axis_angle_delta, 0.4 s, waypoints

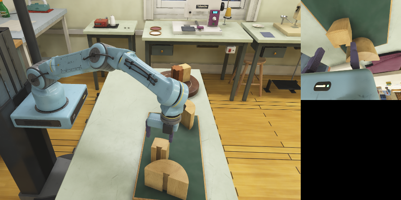R 659 -349 987, 0 1 -100, 96 -26 0, 72. Base. Camera 619 -940 1558, -4 82 -57, 100 5 0

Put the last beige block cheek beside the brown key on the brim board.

position: 0.1 0.3 -4.4; rotation: -0.63 0.46 0.63 0.9
base: 0.0 0.0 0.0
